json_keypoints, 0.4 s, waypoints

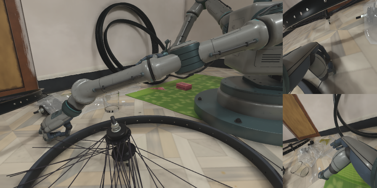R 541 -211 178, 46 74 -48, 84 -54 -1, 93, tips 15 -10 122, 21 103 119, 4 105 123, -13 105 119, -28 102 98. L 787 312 -4, 15 -15 -98, -89 -45 -6, 2, tips 18 -33 103, 18 -64 105, 6 -36 87, -8 -32 78, -18 -32 70. Camera 388 819 344, 16 -94 -31, -99 -16 -2
{"right": {"points": [485.7, -299.6, 235.8, 493.6, -180.3, 178.4, 589.1, -240.8, 177.0], "thumb": [14.8, -9.7, 122.0], "index": [21.3, 103.4, 119.1], "middle": [3.9, 105.1, 122.9], "ring": [-12.6, 105.4, 119.5], "little": [-28.4, 101.5, 98.4]}, "left": {"points": [769.8, 330.4, 113.2, 777.4, 307.5, -4.8, 797.1, 317.3, -3.4], "thumb": [17.9, -32.7, 103.0], "index": [18.3, -63.5, 104.7], "middle": [6.4, -36.1, 86.8], "ring": [-8.4, -32.0, 77.9], "little": [-18.3, -32.2, 70.5]}}

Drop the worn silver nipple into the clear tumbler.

{"right": {"points": [485.9, -299.6, 235.3, 493.7, -180.2, 177.9, 589.1, -240.8, 176.3]}, "left": {"points": [768.8, 331.0, 108.4, 777.1, 308.7, -9.7, 794.9, 317.6, -8.4], "thumb": [16.9, -36.7, 104.0], "index": [19.4, -56.4, 103.4], "middle": [6.1, -35.9, 86.9], "ring": [-8.4, -31.7, 76.8], "little": [-18.0, -32.5, 71.1]}}
